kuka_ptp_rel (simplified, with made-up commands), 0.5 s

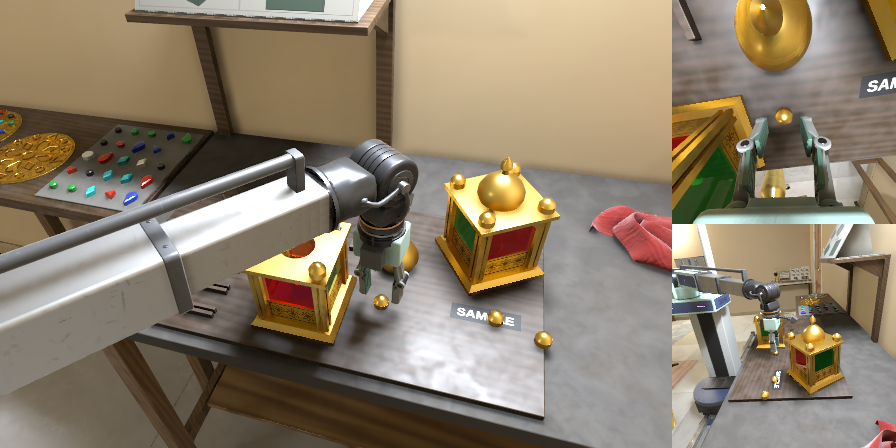R joints -53 85 161 161 0 -85 -29, 514 625 58, 0 0 -100, 99 -12 0, 42. Torso joints 662. Camera 628 131 659, -26 70 -67, 95 30 -6

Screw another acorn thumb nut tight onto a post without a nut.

PTP_REL {A1 0.01, A2 -1.63, A3 1.2, A4 1.2, A5 0.00, A6 1.64, A7 0.00}
